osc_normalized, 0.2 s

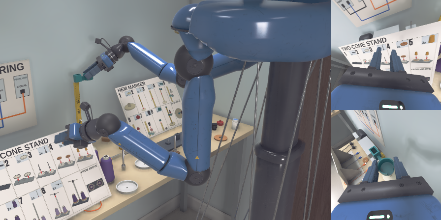R 767 109 384, 41 70 -58, 86 -51 0, 44. L 465 441 273, 87 23 -44, -3 -87 -50, 27. Base. Camera -564 1035 822, 63 -69 -36, -73 -68 1

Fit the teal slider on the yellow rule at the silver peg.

[0.065, 0.009, -0.004, -0.003, 0.002, -0.016, 0.28, 0.000, 0.000, 0.000, 0.000, 0.000, 0.000, 0.42, 0.000, 0.000, 0.000]
